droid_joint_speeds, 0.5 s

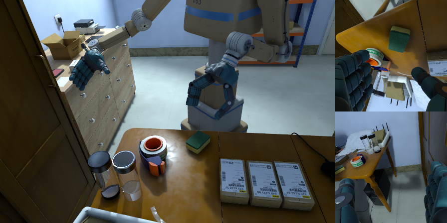R joints 24 36 40 115 -78 1, 599 -352 150, 49 83 -26, 78 -55 -29, 156, tips 0 -96 181, 43 93 184, 14 93 184, -14 93 184, -43 93 184. L joints -24 6 141 8 -79 -69, 366 283 172, 61 1 -79, -31 92 -23, 88, tips 0 58 180, 43 -55 184, 14 -55 184, -14 -55 184, -43 -55 184. Torso joints 608. Camera 882 791 688, -44 -67 -59, -80 59 -7

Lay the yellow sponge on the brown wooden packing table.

done
